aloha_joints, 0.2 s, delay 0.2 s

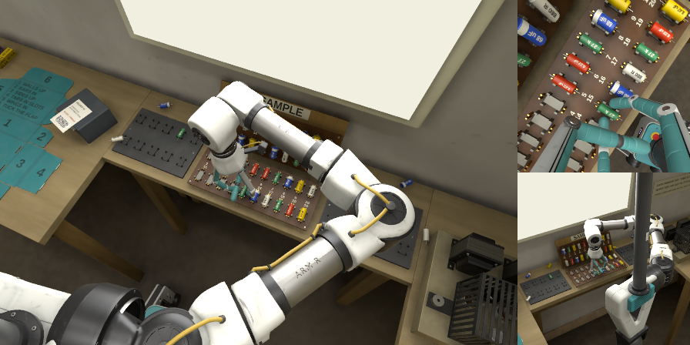R joints 93 48 -85 113 -97 100 71, 468 -181 25, 2 -16 -99, -99 11 -4, 45, tips 0 53 154, 14 8 199, -15 9 198. Torso joints 247. Base. Camera 95 -335 873, 45 13 -88, 24 -97 -2
[1.627, 0.841, -1.490, 1.980, -1.699, 1.750, 1.235, 0.26, 0.000, 0.053, 0.154, 0.014, 0.008, 0.199, -0.015, 0.009, 0.198, 0.247, 0.000, 0.000, 0.000]

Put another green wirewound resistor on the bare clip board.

[1.638, 0.839, -1.483, 1.979, -1.682, 1.762, 1.230, 0.28, 0.000, 0.053, 0.154, 0.014, 0.008, 0.199, -0.019, 0.011, 0.200, 0.247, 0.000, 0.000, 0.000]
